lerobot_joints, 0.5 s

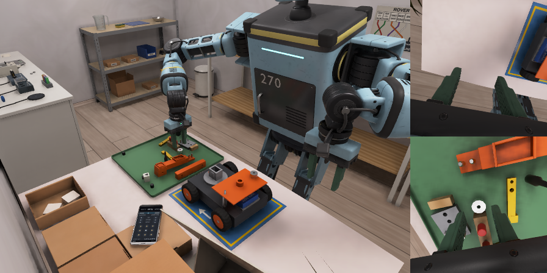R joints 81 64 -98 119 -112 71 -32, 354 -308 853, 1 0 -100, 100 2 1, 41. L joints 105 72 -88 125 92 -93 53, 363 336 1052, 0 1 -100, 2 -100 -1, 55. Torso joints 496. Base. Camera 945 579 1517, -55 -66 -51, -76 65 -2
{"right_j1.pos": 81.1, "right_j2.pos": 64.5, "right_j3.pos": -97.8, "right_j4.pos": 118.7, "right_j5.pos": -112.4, "right_j6.pos": 70.7, "right_j7.pos": -32.3, "right_grip.pos": 37, "left_j1.pos": 105.1, "left_j2.pos": 72.4, "left_j3.pos": -88.4, "left_j4.pos": 124.8, "left_j5.pos": 92.3, "left_j6.pos": -92.8, "left_j7.pos": 53.4, "left_grip.pos": 50, "t1.pos": 495.8, "forward.pos": 0.0, "left.pos": 0.0, "turn_left.pos": 0.0}

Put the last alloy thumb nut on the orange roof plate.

{"right_j1.pos": 77.5, "right_j2.pos": 62.0, "right_j3.pos": -98.9, "right_j4.pos": 115.3, "right_j5.pos": -116.3, "right_j6.pos": 67.4, "right_j7.pos": -30.9, "right_grip.pos": 37, "left_j1.pos": 105.1, "left_j2.pos": 72.4, "left_j3.pos": -88.4, "left_j4.pos": 124.8, "left_j5.pos": 92.3, "left_j6.pos": -92.8, "left_j7.pos": 53.4, "left_grip.pos": 50, "t1.pos": 495.7, "forward.pos": 0.0, "left.pos": 0.1, "turn_left.pos": 0.0}
